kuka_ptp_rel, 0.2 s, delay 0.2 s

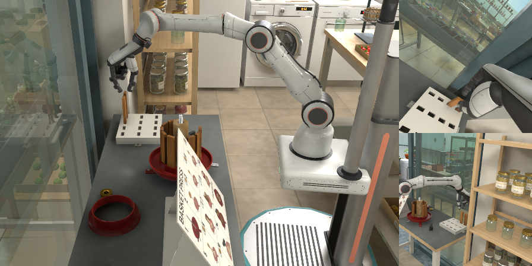R joints 8 37 56 -7 64 -37, 826 -56 193, -5 -1 -100, 99 14 -5, 6, tips 21 46 177, 22 87 179, 9 62 105, -14 57 94, -31 56 84. Torso joints 390. Base. Camera 388 1469 870, 7 -87 -49, -99 -10 2

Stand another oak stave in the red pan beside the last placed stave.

PTP_REL {A1 0.04, A2 0.11, A3 0.21, A4 0.19, A5 -0.37, A6 -0.02}
GRIP(6.6)
